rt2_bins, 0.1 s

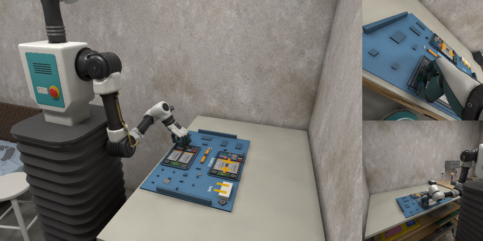R 333 -365 21, 3 2 -100, 2 -100 -2, 8, tips 17 30 107, 18 64 108, 7 43 72, -10 41 62, -21 39 57. Base. Camera -761 -780 682, 86 32 -40, 36 -93 0

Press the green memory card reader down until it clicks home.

0 128 130 127 130 129 128 233 128 128 128 128 128 128 128 128 128 128 128 128 128 128 128 128 128 128
